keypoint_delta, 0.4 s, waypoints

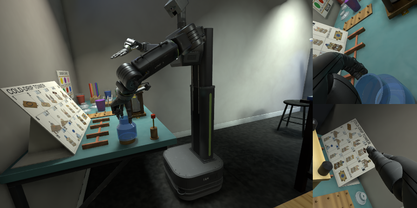R -252 -70 1114, -12 98 -18, -54 -21 -81, 25, tips 47 87 62, 23 121 81, 4 129 86, -15 122 82, -33 103 71. L -146 191 565, 0 100 0, 66 0 -75, 68, tips 12 1 104, 20 -80 105, 5 -80 105, -8 -34 55, -18 -33 50. Base. Camera 1032, -2 24 97, 100 7 0

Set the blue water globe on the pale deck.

R500500500513505519487495481t513446534i498475521m501477516r503441517l505464517 L500500500497500503503500497t500500500i500500500m500500500r500500499l500500500 B500500500
